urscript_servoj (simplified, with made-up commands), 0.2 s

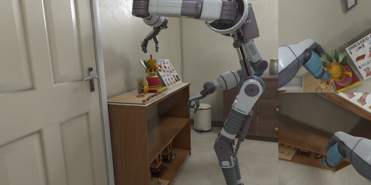R joints -17 37 -18 114 -11 -36 62, 358 -262 621, 11 16 -98, 98 -15 8, 15, tips 21 33 153, 23 82 155, 9 54 93. L joints 115 21 -95 109 62 -85 89, 657 -107 1177, 0 1 -100, -100 2 0, 84, tips 21 -5 153, 30 -110 155, 6 -110 155. Torso joints 534. Base. Camera -133 1552 1119, 48 -86 -16, -87 -48 -6
right: servoj([-0.2979, 0.6535, -0.3147, 1.9980, -0.1981, -0.6316, 1.0813])
right: rq_move(223)
right: set_thumb([0.021, 0.033, 0.153])
right: set_index([0.023, 0.082, 0.155])
right: set_middle([0.009, 0.054, 0.093])
left: servoj([2.0014, 0.3739, -1.6500, 1.9063, 1.0739, -1.4829, 1.5448])
left: rq_move(74)
left: set_thumb([0.021, -0.005, 0.153])
left: set_index([0.030, -0.110, 0.155])
left: set_middle([0.006, -0.110, 0.155])
set_torso([0.534])
set_base([0.000, 0.000, 0.0000])

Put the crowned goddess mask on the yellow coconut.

right: servoj([-0.2974, 0.6526, -0.3153, 1.9992, -0.1993, -0.6338, 1.0807])
right: set_thumb([0.022, 0.034, 0.153])
right: set_index([0.023, 0.082, 0.154])
left: servoj([1.9915, 0.4134, -1.6470, 1.9245, 1.0756, -1.4714, 1.5277])
left: rq_move(62)
left: set_thumb([0.021, -0.002, 0.153])
left: set_index([0.030, -0.113, 0.155])
left: set_middle([0.006, -0.113, 0.155])
